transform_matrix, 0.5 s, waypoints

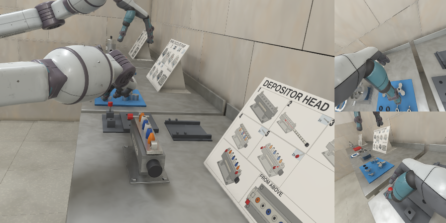R 648 -292 99, -19 68 -71, 96 27 1, 16, tips 21 33 153, 23 83 155, 9 55 93. L 819 -127 298, 0 0 -100, -100 0 0, 119, tips 21 13 152, 30 -130 154, 6 -130 154. Camera 207 -1337 399, 53 80 -29, 84 -53 9
right matrix: -0.195 0.963 -0.185 0.648 0.681 0.269 0.681 -0.292 0.706 0.007 -0.708 0.099; gripper: 0.016; thumb: 0.021 0.033 0.153; index: 0.023 0.083 0.155; middle: 0.009 0.055 0.093
left matrix: 0.000 -1.000 0.000 0.819 -1.000 0.000 0.000 -0.127 0.000 0.000 -1.000 0.298; gripper: 0.119; thumb: 0.021 0.013 0.152; index: 0.030 -0.130 0.154; middle: 0.006 -0.130 0.154

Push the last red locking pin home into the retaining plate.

right matrix: -0.195 0.963 -0.185 0.653 0.682 0.269 0.681 -0.284 0.705 0.007 -0.709 0.071; gripper: 0.014; thumb: 0.021 0.034 0.154; index: 0.023 0.082 0.155; middle: 0.008 0.055 0.093
left matrix: 0.000 -1.000 0.000 0.820 -1.000 0.000 0.000 -0.127 0.000 0.000 -1.000 0.298
